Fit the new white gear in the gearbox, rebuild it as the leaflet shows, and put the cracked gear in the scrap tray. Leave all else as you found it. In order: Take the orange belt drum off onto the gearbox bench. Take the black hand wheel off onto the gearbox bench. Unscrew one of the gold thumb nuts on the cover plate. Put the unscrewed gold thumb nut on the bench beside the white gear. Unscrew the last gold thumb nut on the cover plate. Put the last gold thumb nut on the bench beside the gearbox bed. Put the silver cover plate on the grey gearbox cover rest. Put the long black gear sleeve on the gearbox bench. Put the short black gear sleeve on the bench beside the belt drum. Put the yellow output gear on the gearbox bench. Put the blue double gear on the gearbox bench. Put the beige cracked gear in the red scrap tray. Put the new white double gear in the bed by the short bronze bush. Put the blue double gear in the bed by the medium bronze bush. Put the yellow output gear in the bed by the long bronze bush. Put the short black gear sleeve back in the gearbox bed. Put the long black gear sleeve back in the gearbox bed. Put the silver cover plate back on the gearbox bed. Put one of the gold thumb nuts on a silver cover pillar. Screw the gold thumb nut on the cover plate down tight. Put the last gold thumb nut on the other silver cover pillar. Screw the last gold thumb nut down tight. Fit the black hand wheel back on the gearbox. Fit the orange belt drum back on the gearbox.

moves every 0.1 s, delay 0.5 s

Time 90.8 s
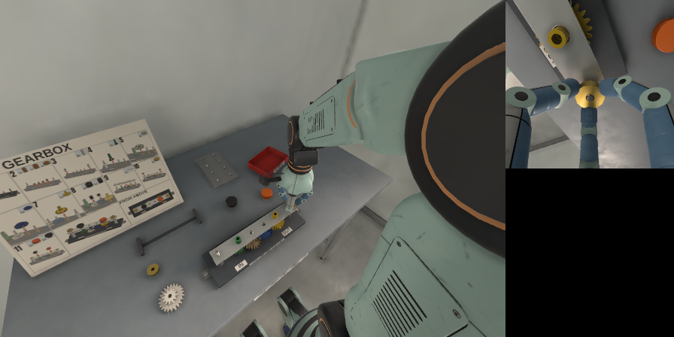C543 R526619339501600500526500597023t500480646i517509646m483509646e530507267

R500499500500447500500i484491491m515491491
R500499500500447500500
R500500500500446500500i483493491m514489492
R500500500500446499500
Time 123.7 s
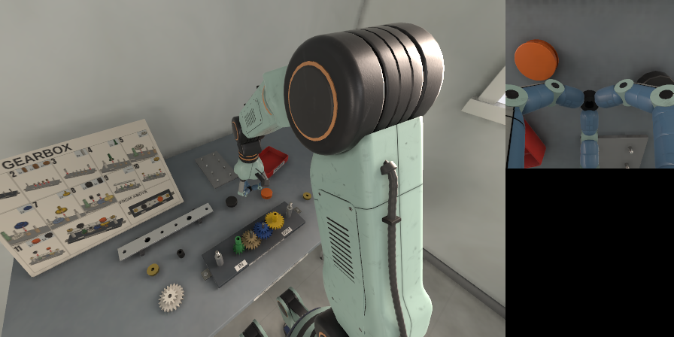C543 R494633365500600499400500497012t500485631i513507632m488506632e519519299

hold
hold
Rt500502499i497498498m503498498
Rt500500501i499500500m501500500
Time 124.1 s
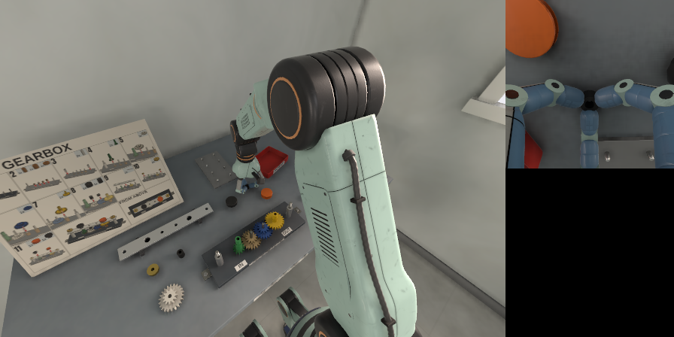C543 R492640372500600500400500497012t500485631i513507632m488506632e516524307

Rt500498500i502501500m498501500
Rt500496500i503502500m496502500
Rt500492500i506504500m493504500
Rt500494500i506504500m493504500
Rt500497501i504502501m496503501
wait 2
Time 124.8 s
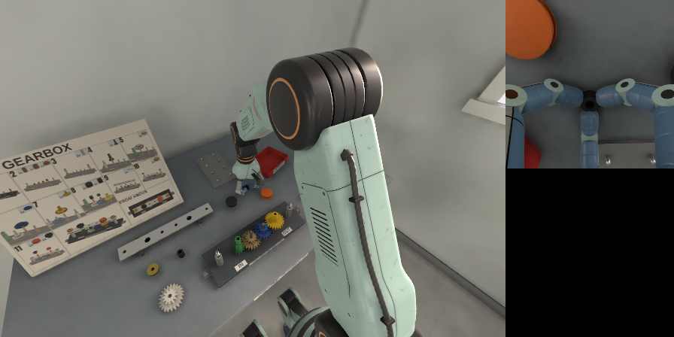C543 R492641372500600500400500497015t500484632i514508632m487507632e516524308

hold
R500495500
R500487500
R502479495
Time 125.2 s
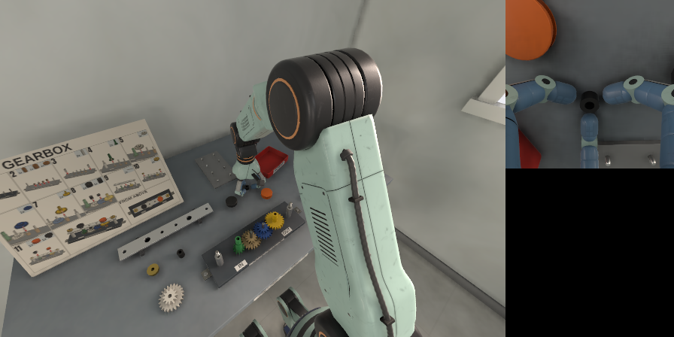C543 R492641372500600500400500497029t500477633i520511633m480511633e516524308

R506474488500499500500
R512472477
R519474466499499500500
R522478459499499500500
R523481456499498500500
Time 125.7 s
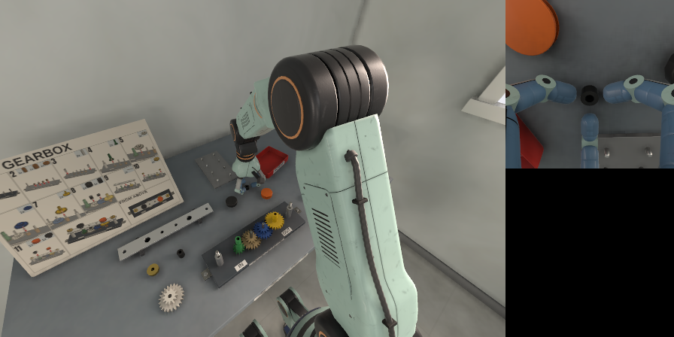C543 R492637372500600500400500497029t500477633i520511633m480511633e516524306

R524484455
R524487455500499499500
R523490458500499499500
R519494464499498499500
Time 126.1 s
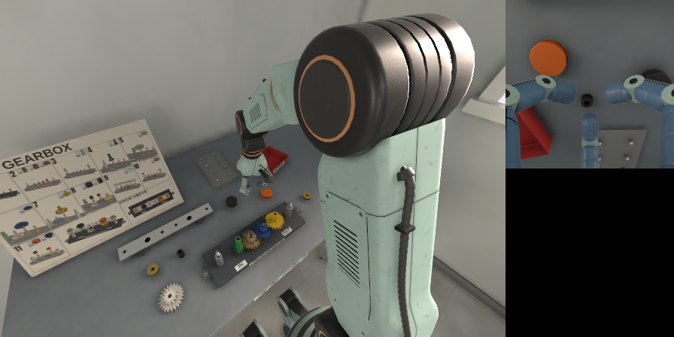C543 R498626360500600500400500496029t500477633i520511633m480511633e521516294

R514498474
R509502483
R505504491
R502502497
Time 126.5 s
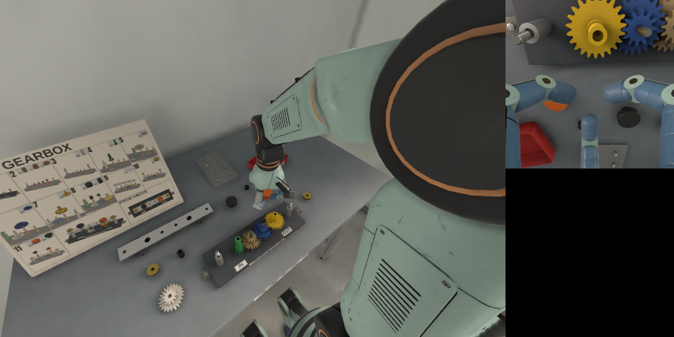C543 R507619341500600501400500494029t500477633i520511633m480511633e529509274

hold
hold
R501502499
R502505499
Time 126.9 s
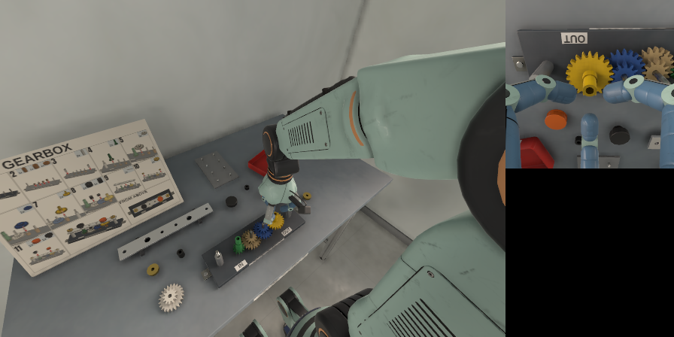C543 R513619330500600500400500492029t500477633i520511633m480511633e533507262

R501510499
R500513500500499500500
R500512500
R500509500
R500505500
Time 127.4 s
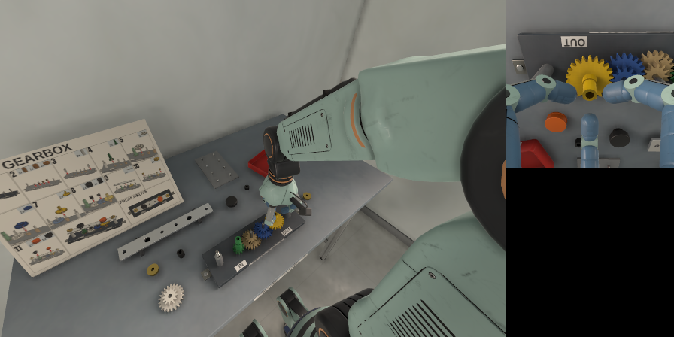C543 R513619330500600500400500492029t500477633i520511633m480511633e533507261

hold
hold
Rt500506500i495498500m505497500
hold
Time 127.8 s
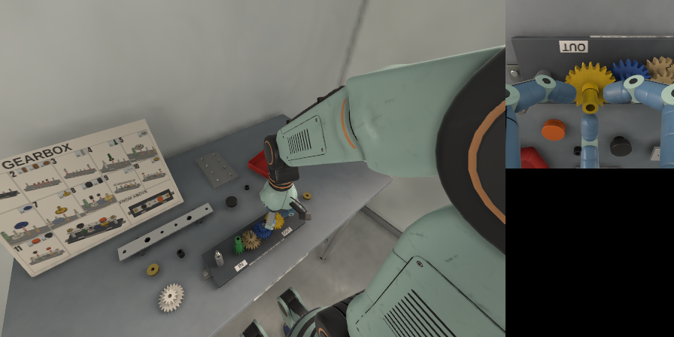C543 R513624330500600500400500491029t500477633i520511633m480511633e532507264

Rt500505500i495497500m505497500
Rt500504500i495497500m505497500
Rt500503500i495497500m505497500
Rt500504500i495497500m501500500
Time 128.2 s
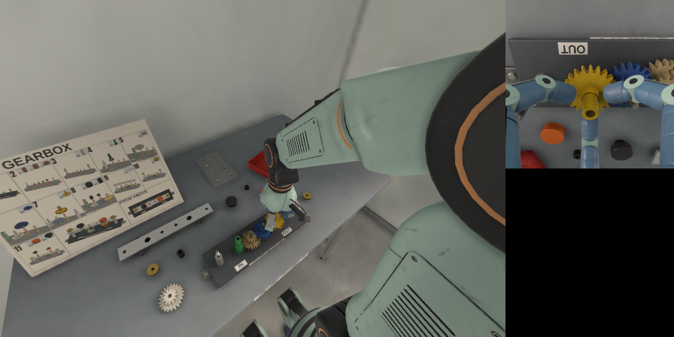C543 R513626330500600500400500492029t500478633i520511633m480511633e531507265

Rt500504500i495497500
Rt500505500i500500499
R500501500t500501499i497498498m504498498
Rt500502497i494497495m507496495
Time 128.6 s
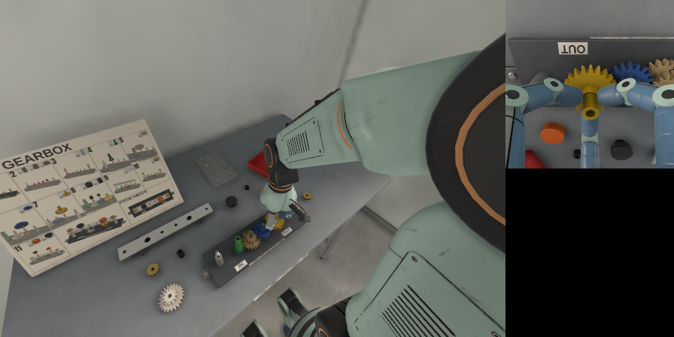C543 R513625330500600500400500492015t500485633i514508633m486508633e531507265

Rt500503496i491495494m510494494
Rt500503497i494496496m506496496
Rt500503498m506497497
hold
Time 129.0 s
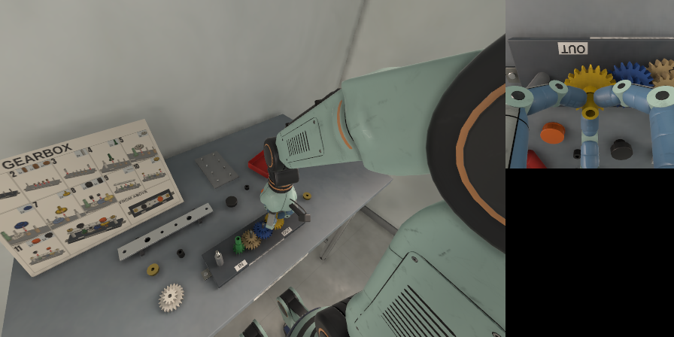C543 R513625330500600500400500492011t500488634i512507634m486508634e531507265

hold
hold
R501496500
R501491500
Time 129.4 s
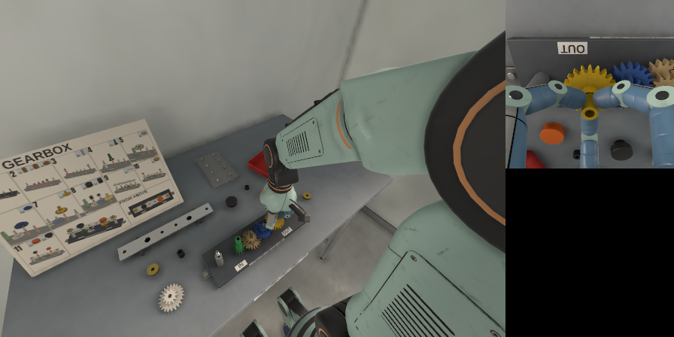C543 R513626330500600500400500492010t500488632i511506633m487507632e531507265

R500485499
R500482501
R503479507
R507478516
